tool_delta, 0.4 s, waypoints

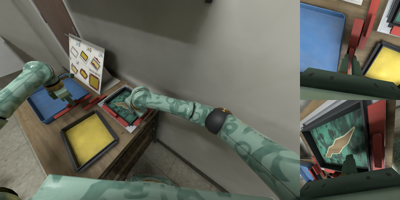R -104 490 316, -34 90 27, 70 44 -56, 0. L -444 451 349, 1 100 0, 78 0 -63, 11. Base. Camera 523, 0 77 63, 100 0 0

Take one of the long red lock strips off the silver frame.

R500500500500500500501 L500500536500499500489 B500500500
